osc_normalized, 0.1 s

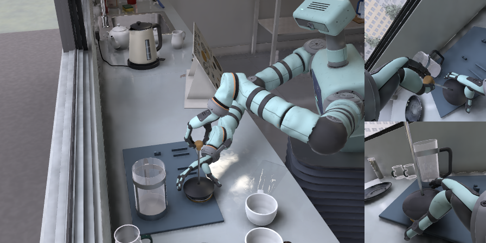R 533 351 39, -19 81 -55, 96 27 8, 81, tips 13 -25 95, 18 104 94, 3 104 96. L 538 349 213, 0 0 -100, -93 -37 0, 19, tips 13 -23 104, 20 -54 105, 5 -56 105. Base. Camera 460 1330 889, 11 -85 -52, -99 -11 -2

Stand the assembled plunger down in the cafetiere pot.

[0.008, -0.043, 0.029, 0.000, 0.000, 0.000, -1.00, 0.000, 0.000, 0.000, 0.000, 0.000, 0.000, 0.000, 0.000, 0.000, 0.000, 0.000, 0.000, 0.000, 0.000, 0.000, 0.88, 0.000, 0.000, 0.000, 0.000, 0.000, 0.000, 0.000, 0.000, 0.000, 0.000, 0.000, 0.000]
